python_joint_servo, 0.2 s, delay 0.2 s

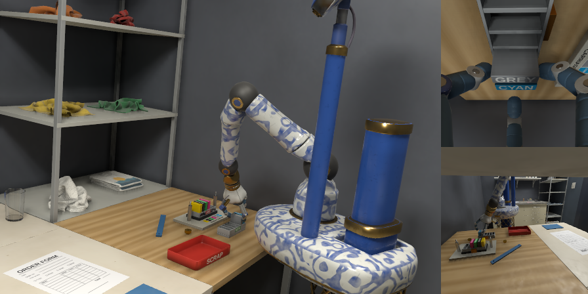R joints -48 50 -36 125 -14 14 46, 450 -18 67, 17 -47 -87, 96 -11 25, 49, tips 0 -36 147, 31 19 147, -23 13 144. Torso joints 524. Base. Camera -920 1199 687, 77 -61 -19, -60 -79 10
arm.servo_j([-0.836, 0.864, -0.632, 2.178, -0.246, 0.238, 0.796])
arm.gripper.move(0.049)
arm.move_thumb(0.000, -0.036, 0.147)
arm.move_index(0.031, 0.019, 0.147)
arm.move_middle(-0.023, 0.013, 0.144)
torso.move(0.524)
base.move(0.000, 0.000, 0.000)

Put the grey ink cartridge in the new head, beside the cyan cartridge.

arm.servo_j([-0.836, 0.865, -0.632, 2.178, -0.246, 0.237, 0.797])
arm.gripper.move(0.065)
arm.move_thumb(0.000, -0.041, 0.147)
arm.move_index(0.036, 0.021, 0.147)
arm.move_middle(-0.033, 0.019, 0.146)
